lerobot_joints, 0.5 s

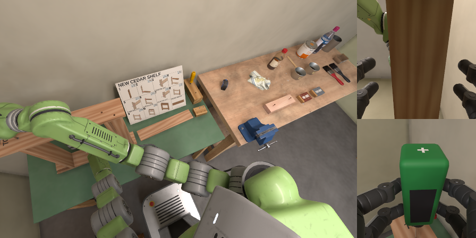R joints -50 57 35 42 33 -73 97, 550 434 574, 46 84 -30, 88 -46 5, 34, tips 19 -20 144, 18 30 147, -18 29 147, -18 -21 143. L joints 11 37 -6 38 -59 145 -47, 556 288 367, 0 -2 100, 100 0 0, 105, tips 18 60 147, 18 -60 147, -18 -60 147, -18 60 147. Torso joints 756. Base. Camera 175 56 1035, 35 -27 -90, -41 -90 11
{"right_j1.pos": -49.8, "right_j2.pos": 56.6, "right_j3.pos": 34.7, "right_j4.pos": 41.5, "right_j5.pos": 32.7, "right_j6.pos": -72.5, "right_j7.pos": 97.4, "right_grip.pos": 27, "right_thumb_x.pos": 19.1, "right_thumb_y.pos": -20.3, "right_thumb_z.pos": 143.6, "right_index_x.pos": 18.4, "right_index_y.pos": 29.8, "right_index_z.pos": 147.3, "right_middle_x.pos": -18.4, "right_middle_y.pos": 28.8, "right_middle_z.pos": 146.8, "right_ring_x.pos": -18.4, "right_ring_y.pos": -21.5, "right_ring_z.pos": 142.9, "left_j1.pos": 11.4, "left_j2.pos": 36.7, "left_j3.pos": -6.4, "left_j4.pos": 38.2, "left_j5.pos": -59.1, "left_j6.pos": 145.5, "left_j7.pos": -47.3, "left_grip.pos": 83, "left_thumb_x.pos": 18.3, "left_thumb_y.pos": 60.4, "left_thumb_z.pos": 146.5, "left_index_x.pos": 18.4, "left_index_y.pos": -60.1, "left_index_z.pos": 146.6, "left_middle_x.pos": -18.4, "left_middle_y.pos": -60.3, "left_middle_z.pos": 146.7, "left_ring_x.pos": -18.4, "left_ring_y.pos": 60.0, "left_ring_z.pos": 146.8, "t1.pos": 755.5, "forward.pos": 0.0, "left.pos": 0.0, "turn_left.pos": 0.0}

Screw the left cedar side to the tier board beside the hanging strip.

{"right_j1.pos": -50.2, "right_j2.pos": 57.3, "right_j3.pos": 36.6, "right_j4.pos": 40.9, "right_j5.pos": 31.8, "right_j6.pos": -75.6, "right_j7.pos": 100.8, "right_grip.pos": 15, "right_thumb_x.pos": 18.8, "right_thumb_y.pos": 17.7, "right_thumb_z.pos": 121.0, "right_index_x.pos": 18.4, "right_index_y.pos": -29.3, "right_index_z.pos": 106.3, "right_middle_x.pos": -18.4, "right_middle_y.pos": -29.4, "right_middle_z.pos": 106.6, "right_ring_x.pos": -18.4, "right_ring_y.pos": 27.3, "right_ring_z.pos": 111.0, "left_j1.pos": 11.4, "left_j2.pos": 36.4, "left_j3.pos": -6.1, "left_j4.pos": 38.5, "left_j5.pos": -58.6, "left_j6.pos": 144.9, "left_j7.pos": -46.8, "left_grip.pos": 83, "left_thumb_x.pos": 18.3, "left_thumb_y.pos": 60.4, "left_thumb_z.pos": 146.6, "left_index_x.pos": 18.4, "left_index_y.pos": -59.8, "left_index_z.pos": 146.7, "left_middle_x.pos": -18.4, "left_middle_y.pos": -60.2, "left_middle_z.pos": 146.8, "left_ring_x.pos": -18.4, "left_ring_y.pos": 60.0, "left_ring_z.pos": 146.8, "t1.pos": 754.5, "forward.pos": 0.0, "left.pos": 0.1, "turn_left.pos": 0.0}
